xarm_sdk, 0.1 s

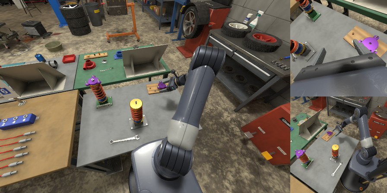R 549 -162 173, 44 61 -66, 81 -59 0, 92. Base. Head -16 52. Camera 14 132 802, 60 -17 -79, -27 -96 0
arm.set_servo_cartesian([549.4, -162.4, 173.5, -179.6, -48.9, 53.7])
arm.set_gripper_position(710)
base.move(0.0, 0.0, 0.0)
head.move(-15.6, 51.7)

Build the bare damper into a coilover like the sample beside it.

arm.set_servo_cartesian([588.3, -193.1, 150.7, -180.1, -48.9, 53.7])
